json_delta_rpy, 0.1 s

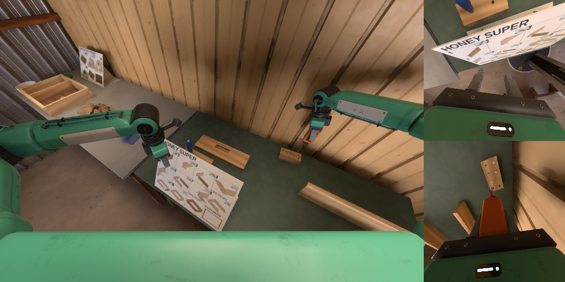R 608 -504 1043, -14 -22 -97, 84 -54 0, 42. L 442 188 1088, 0 1 -100, -86 -51 0, 48. Base. Head 0 50. Camera 133 -1 1571, 64 0 -77, 0 -100 0

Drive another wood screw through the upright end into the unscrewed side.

{"right": {"position": {"x": -0.5, "y": 2.5, "z": -6.1}, "rotation": {"roll": 0.2, "pitch": -0.2, "yaw": 0.0}, "grip": 0.29}}
